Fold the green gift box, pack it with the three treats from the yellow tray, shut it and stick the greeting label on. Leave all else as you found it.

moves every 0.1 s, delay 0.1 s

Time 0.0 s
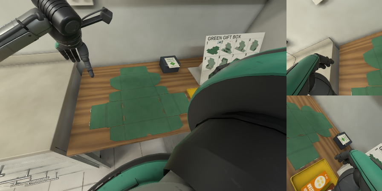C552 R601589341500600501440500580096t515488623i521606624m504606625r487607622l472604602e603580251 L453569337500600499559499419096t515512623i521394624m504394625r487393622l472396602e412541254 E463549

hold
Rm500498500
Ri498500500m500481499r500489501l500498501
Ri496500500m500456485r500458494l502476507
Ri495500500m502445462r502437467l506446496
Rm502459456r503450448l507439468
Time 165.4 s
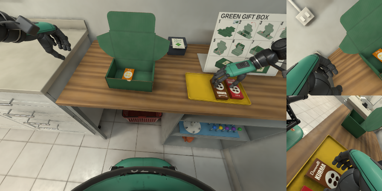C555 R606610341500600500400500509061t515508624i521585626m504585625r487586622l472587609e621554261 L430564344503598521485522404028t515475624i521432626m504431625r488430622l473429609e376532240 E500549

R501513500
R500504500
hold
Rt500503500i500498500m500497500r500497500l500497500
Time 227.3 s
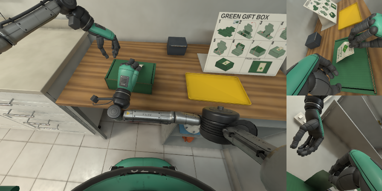C555 R491586348524538589510407537000t515540624i521551626m504553624r487548621l472550609e561584281 L467583365497600493406495467019t515470625i521436626m504436626r487436621l472434609e406541288 E500549

R500513495491500503500 L533507504
R500510496490500503500 L547510506
R500508498491500502500 L552515505e530502517
R500507498492500502500 L548518502
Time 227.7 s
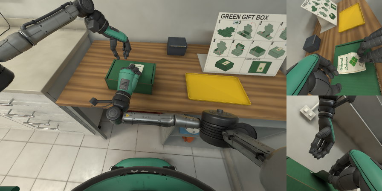C555 R491591346522550584513413548000t515540624i521551626m504553624r487548621l472550609e561586279 L482586367497600493406495467019t515470625i521436626m504436626r487436621l472434609e413543293 E500549

R500504499494500501500 L535517500
R500502499 L520515500
R500501500499500500500 L509514500
L504514499
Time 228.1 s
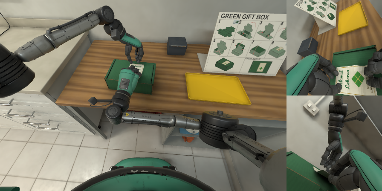C555 R491593345521556580514417554000t515540624i521551626m504553624r487549621l472550609e561587279 L495593367497600493406495467019t515470625i521436626m504436626r487436621l472434609e422544297 E500549

L502514499
L502513499
L502508500
hold
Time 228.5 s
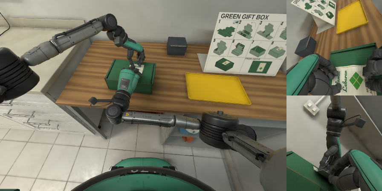C555 R491593345521556580514417554000t515540624i521551626m504553624r487549621l472550609e561587279 L496598367497600494406496467017t515470625i521437625m504438624r487436621l472434609e423547297 E500549

L499505499
Lm500496501
Rt500505499i500496499m500499500 Li500498500
Rt500502500i500499500 Lm500496502
